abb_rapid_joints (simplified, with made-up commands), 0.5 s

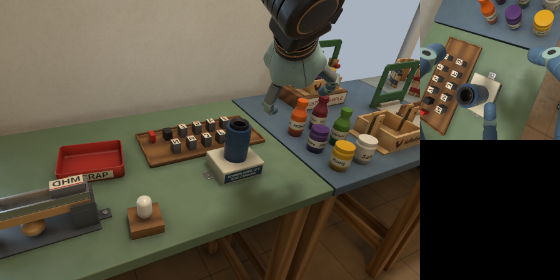R joints -51 17 125 -73 53 -80, 389 215 239, 62 -34 -70, -78 -24 -57, 97, tips 0 -61 147, 47 27 147, -47 27 147. Torso joints 282. Base. Camera -115 437 453, 83 -12 -55, -10 -99 6
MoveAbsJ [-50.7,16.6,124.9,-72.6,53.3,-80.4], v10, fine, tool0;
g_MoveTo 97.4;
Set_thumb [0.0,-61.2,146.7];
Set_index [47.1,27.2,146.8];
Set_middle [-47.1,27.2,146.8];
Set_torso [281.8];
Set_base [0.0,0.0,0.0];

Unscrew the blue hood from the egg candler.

MoveAbsJ [-49.4,20.1,116.6,-61.5,55.0,-36.6], v100, fine, tool0;
g_MoveTo 70.3;
Set_thumb [0.0,-48.6,146.7];
Set_index [31.1,17.9,144.8];
Set_middle [-30.8,17.8,144.8];
Set_base [-0.2,-0.2,0.0];
